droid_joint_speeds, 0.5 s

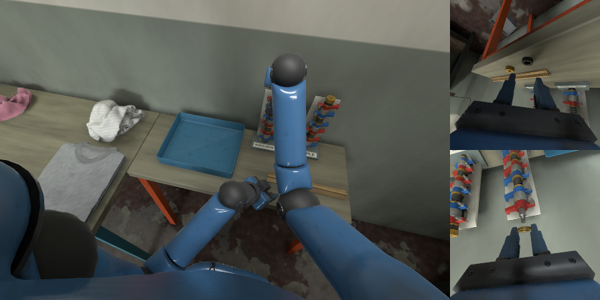R joints -23 40 100 -17 -97 15, 693 -22 313, 71 0 -70, 1 100 0, 26. L joints -34 -8 119 9 -67 -12, 435 -63 63, 49 -51 -71, 72 70 0, 39. Torso joints 601. Base. Camera 100 17 756, 56 13 -82, 23 -97 0

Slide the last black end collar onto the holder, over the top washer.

[-0.06, -0.36, 0.18, -0.19, 0.61, 0.11, 0.82, -0.02, 0.04, -0.25, 0.01, 0.22, -0.02, 0.58, 0.000, 0.000, 0.000, 0.000]
